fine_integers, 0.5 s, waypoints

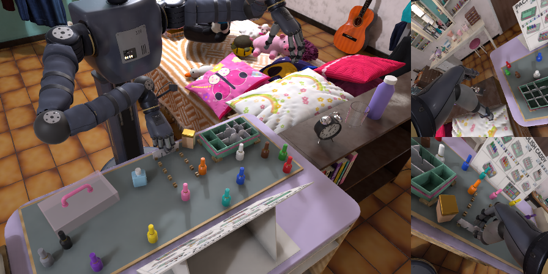R 418 -96 54, 0 0 -100, 99 -17 0, 11, tips 15 34 124, 24 60 125, 6 60 125, -10 41 66, -22 39 59. L 553 302 339, 0 0 -100, -100 0 0, 96, tips 15 12 123, 21 -106 124, 4 -106 125, -13 -107 122, -28 -104 102. Base. Camera 1075 -532 831, -53 51 -68, 67 74 3
41762,-9595,5433,23970,20256,19,1129,1463,3363,12422,2381,5953,12514,615,6030,12520,-1006,4064,6586,-2162,3897,5904,55264,30157,33864,-22209,22220,7,9600,1508,1202,12308,2107,-10566,12423,400,-10620,12530,-1251,-10690,12154,-2811,-10437,10222,0,0,0

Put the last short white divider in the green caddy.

41756,-9583,5471,23966,20260,29,0,1473,4176,12427,2386,5112,12524,615,5086,12530,-1008,4066,6603,-2138,3898,5905,55270,30150,33842,-22208,22215,7,9600,1508,1202,12308,2107,-10566,12423,400,-10619,12530,-1251,-10691,12154,-2811,-10437,10222,19,0,-1
